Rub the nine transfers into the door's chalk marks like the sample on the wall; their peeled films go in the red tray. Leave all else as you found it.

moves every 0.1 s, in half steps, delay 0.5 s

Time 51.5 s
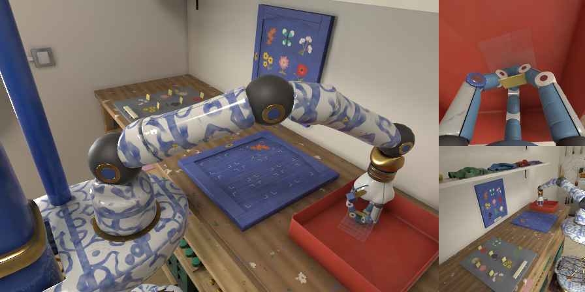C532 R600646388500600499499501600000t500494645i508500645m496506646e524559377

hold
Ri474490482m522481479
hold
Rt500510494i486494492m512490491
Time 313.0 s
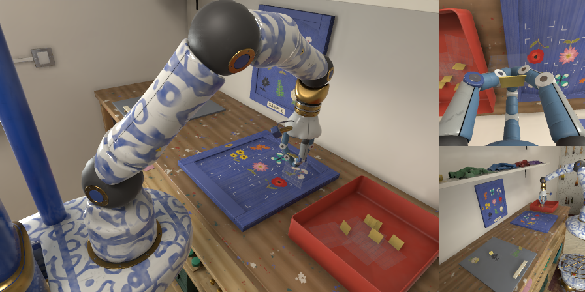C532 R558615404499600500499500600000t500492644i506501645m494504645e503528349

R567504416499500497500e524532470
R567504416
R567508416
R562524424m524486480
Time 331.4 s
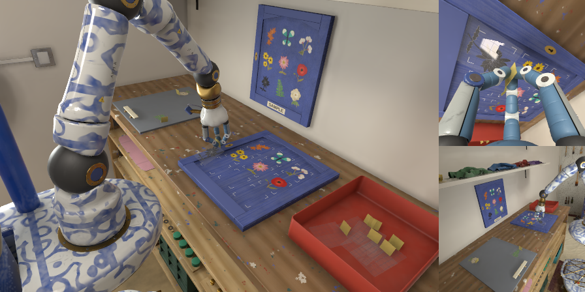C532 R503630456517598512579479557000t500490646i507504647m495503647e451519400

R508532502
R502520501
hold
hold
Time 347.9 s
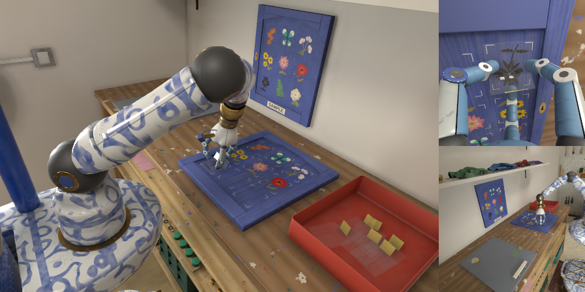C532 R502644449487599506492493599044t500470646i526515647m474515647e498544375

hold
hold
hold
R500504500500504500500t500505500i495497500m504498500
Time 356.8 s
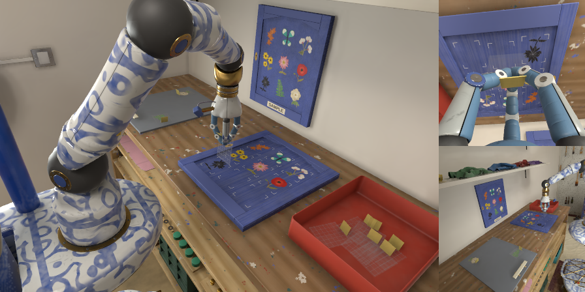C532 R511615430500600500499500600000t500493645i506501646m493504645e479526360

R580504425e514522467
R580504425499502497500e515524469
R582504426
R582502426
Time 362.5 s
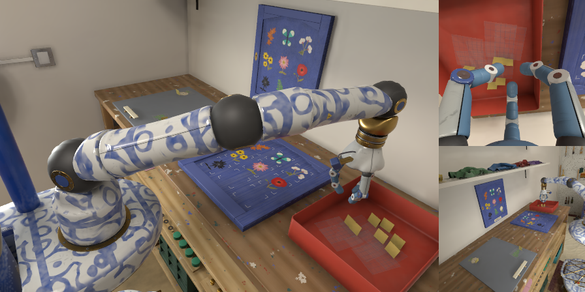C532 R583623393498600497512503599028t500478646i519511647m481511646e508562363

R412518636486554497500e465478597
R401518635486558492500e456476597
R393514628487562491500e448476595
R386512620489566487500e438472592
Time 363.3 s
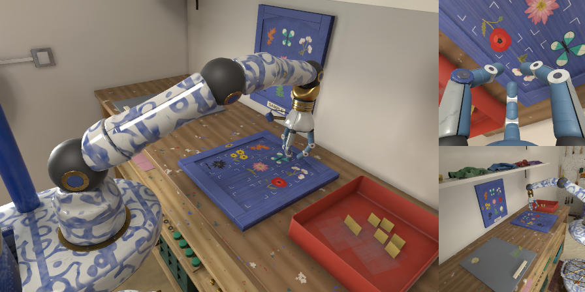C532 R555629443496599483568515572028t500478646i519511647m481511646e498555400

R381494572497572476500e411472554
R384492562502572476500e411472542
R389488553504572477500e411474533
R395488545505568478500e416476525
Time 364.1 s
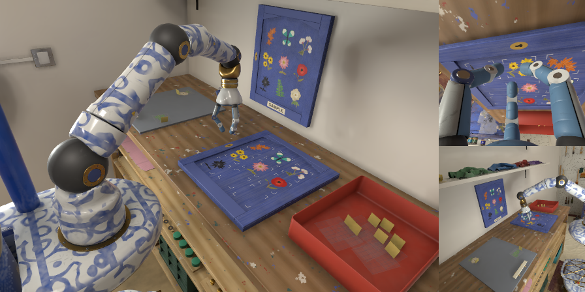C532 R506628480505597475597490479028t500478646i519511647m481511646e464545428

R441488516509540491500e452484496
R452490513507534492500
R463492509506526494500
R477496505505518496500
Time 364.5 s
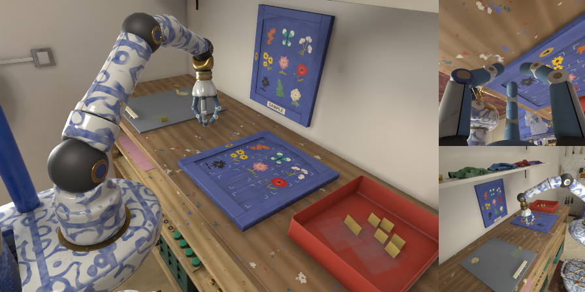C532 R487624488509597477575479438028t500478646i519511647m481511646e448541431

R487498502503510499500
hold
R497502501500500500500
hold
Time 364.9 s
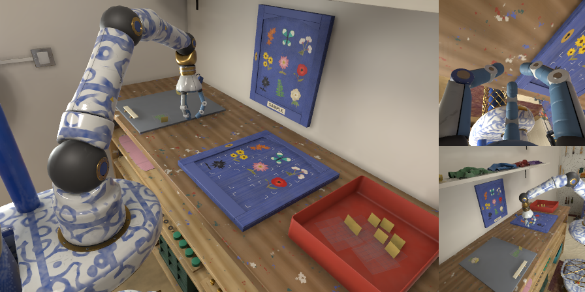C532 R475621492510598481554478418028t500478646i519511647m481511646e440538431

hold
hold
hold
R501502498
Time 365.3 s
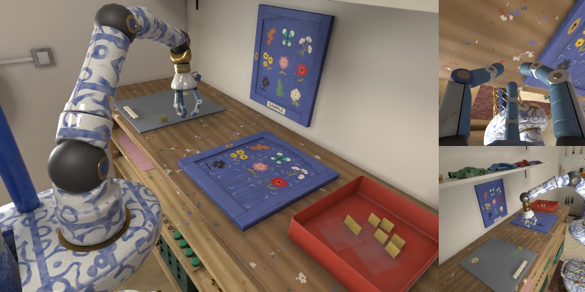C532 R473620492510598482548479415028t500478646i519511647m481511646e439538430

R501500498
hold
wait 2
B500502500
B500509500
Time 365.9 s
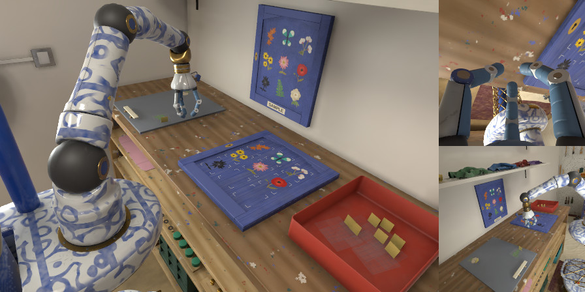C532 R473620492510598482548479415028t500478646i519511647m481511646e439538430

B500518500
B500527500
B500534500
B500539500
B500543500
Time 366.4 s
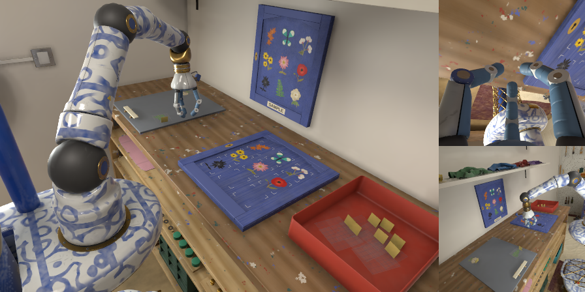C532 R472620493510598482548480415028t500478646i519511647m481511646e438538431

B499544500
B499545500
B500544501
B500539501
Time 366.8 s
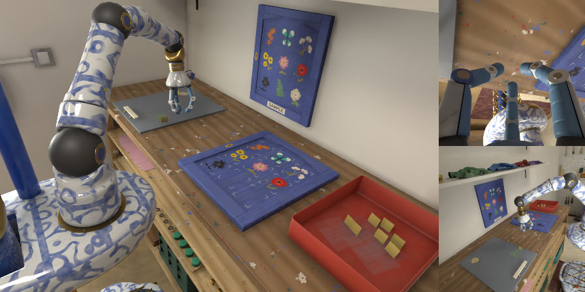C532 R463624509510597480548478415028t500478646i519511647m481511646e430534439

B500533501
R501502494 B500526500
B500518500
B499509500
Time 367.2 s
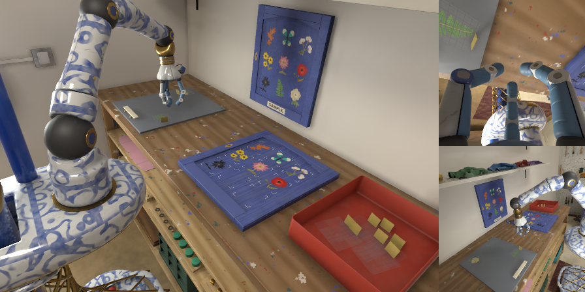C532 R451620521510598482548479415028t500478646i519511647m481511646e419532452

hold
R503500495
hold
hold
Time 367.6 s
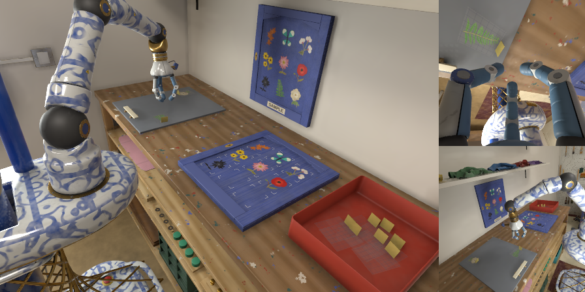C532 R446621529510598482548479415028t500478646i519511647m481511646e412532461

hold
R500530488500504500500m499500500
R498562483500508500500t500505498i492495496m507496497
R498576483500508500500t500501500i498499500m501499500
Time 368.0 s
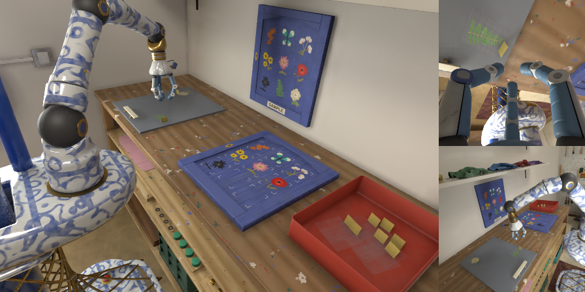C532 R446621529510598482548479415028t500478646i519511647m481511646e412532461

R499574486500508500500t500504499i493496498m506496498
R498566487503506499500t500512495i486492492m514492492
R499558490503504499500t500501500i498499500m501499500
R497548494t500496502i506504503m494503503
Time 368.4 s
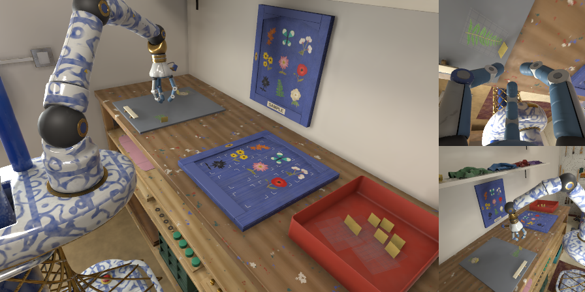C532 R445627528509598481546479414026t500479646i518510646m482511646e412533462

R499540497
R498522499t500496502
Rm498501501
R500500496
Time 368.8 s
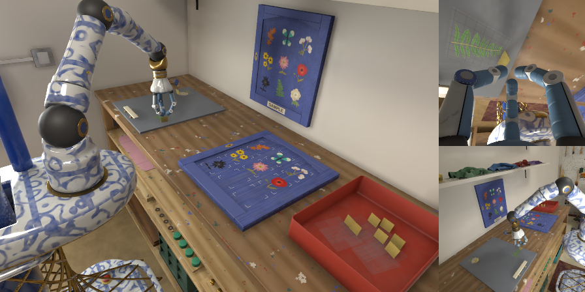C532 R445642526509598481542479412007t500486644i509505643m490506642e412537466

Ri501500500
hold
hold
R498500495
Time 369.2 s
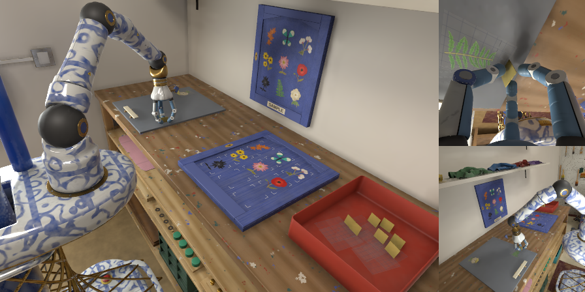C532 R445646526509598481542479412023t500481646i516510646m483510646e412539468

R499500493
hold
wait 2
R501498503t500504500i496498500m504498500
R501496507500498500500t500505500
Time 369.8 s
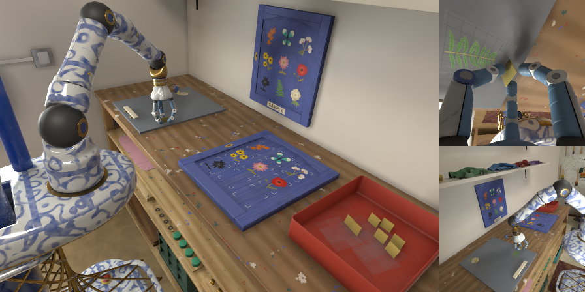C532 R444646526509598482542480412024t500480646i517510646m483510646e412539468

Rt500505500i496498500m504498500
Rt500505500i496497500m504498500
Rt500505500i496497500m504498500
Rt500505500i496497500m504498500
Rt500505500i495498500m504497500
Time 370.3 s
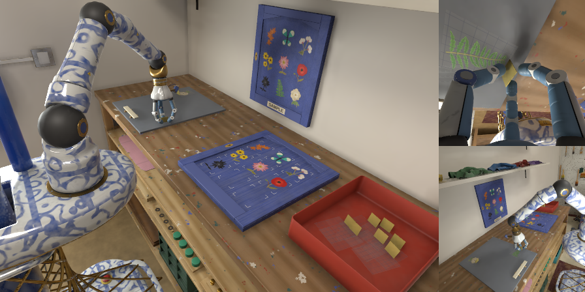C532 R445645527509598481543479412017t500484646i514508647m485508646e412540469

Rt500501500i495498500m504497500
Rt500499500i495497500m505497500
Ri495496499m505496499
R500496496t500503499i497498498m503498498
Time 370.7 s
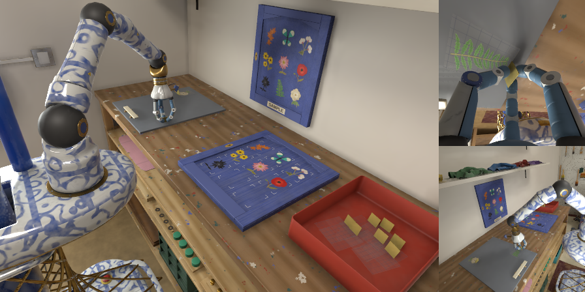C532 R445645527509598481543479412008t500489647i511506647m489507647e412540469

R500472496t500507497i494496495m506496495
R500446496t500508497i493496495m507496495
R505434491500494500500t500507497
R510438485500486500500
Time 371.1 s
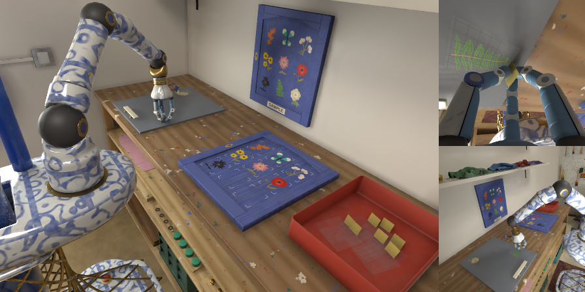C532 R445645527509598481543479412003t500488647i507505648m492505648e412540469

R518458476500476500500
R524478470500466500500
R527492467500462500500
R530498466501462498500
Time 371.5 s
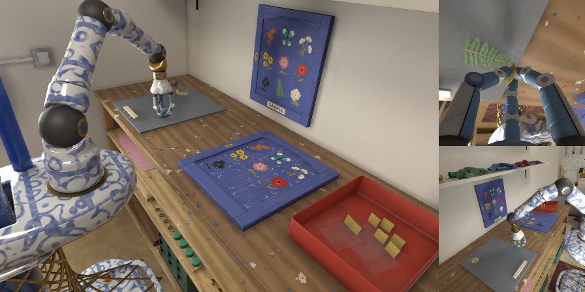C532 R445636527509598482544480413000t500491647i506504646m493504646e412536465

R528500465501462498500
R528498465501460498500
R528498465500460500500
R528500465500462500500
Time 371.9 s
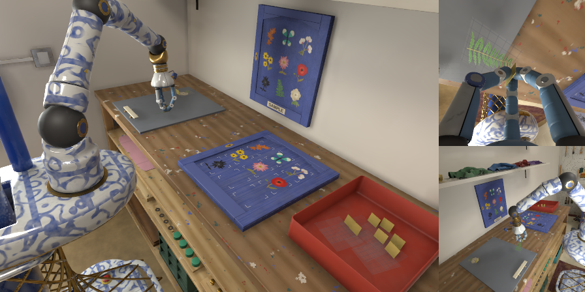C532 R450630522513598485565480427000t500491647i506504646m493504646e413530459

R530500466500462500500
R529500468501462498500
R527500467501462498500
R528498465501462498500
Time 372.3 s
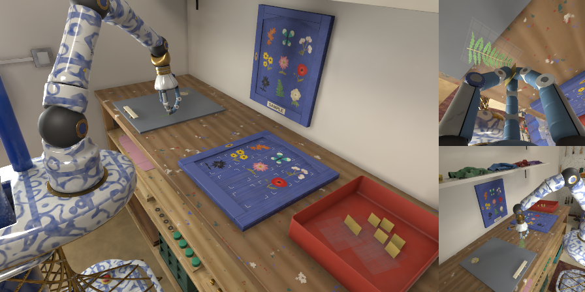C532 R455630516517598489581480445000t500491647i506504646m493504646e415526453

R530498466500460500500
R530498466500460500500
R530500466500462500500
R528500465500462500500
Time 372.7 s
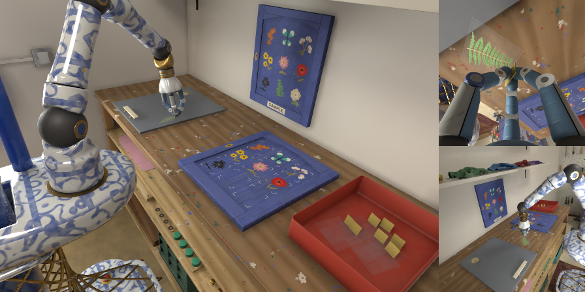C532 R461630510520598494593479469000t500491647i506504646m493504646e417523447

R528500465500462500500
R530498466501462498500
R531500464501462498500
R530500466500460500500
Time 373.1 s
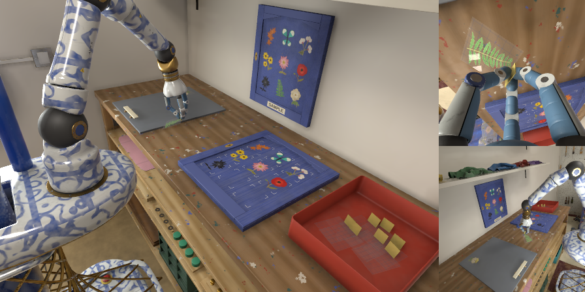C532 R468630503521598500598479500000t500491647i506504646m493504646e420520441

R530500466500460500500
R530500466500460500500
R530500466500462500500
R527500467502464501500
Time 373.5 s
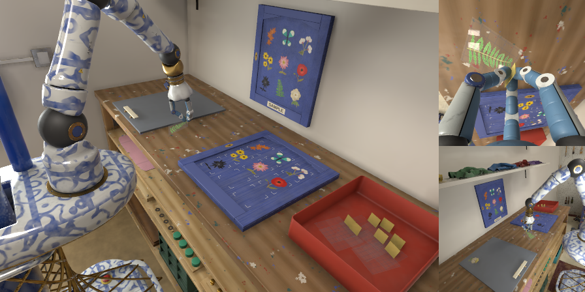C532 R473629498521598505595479523000t500491647i506504646m493504646e423518435

R517500477502476501500
R507500488
hold
hold
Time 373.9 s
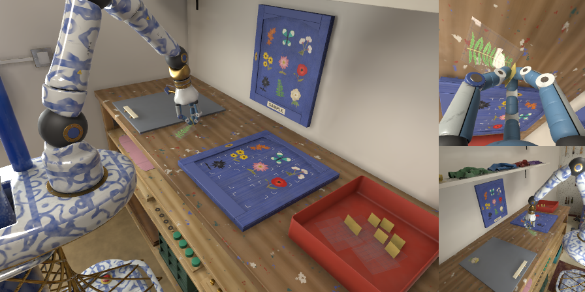C532 R479629492518598510585479549000t500491647i506504646m493504646e427517430

hold
hold
B500498500
B500490500
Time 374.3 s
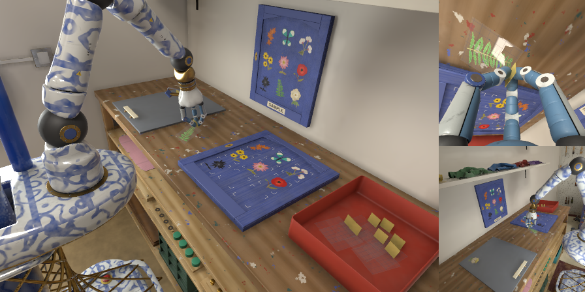C532 R481629489517598513579479558000t500491647i506504646m493504646e428517428

B500477500
B500465499
B499455499
B499449499
B500443500
B500441500
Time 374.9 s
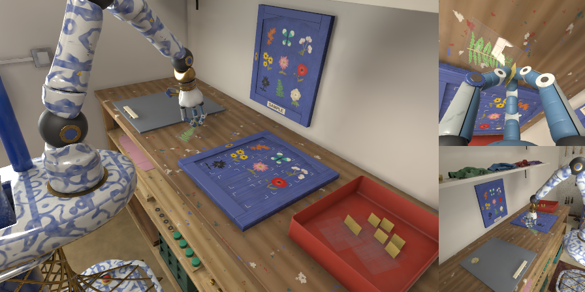C532 R483629487517598512579479558000t500491647i506504646m493504646e430517424

B500441500
B499445499
B499447498
B499454498
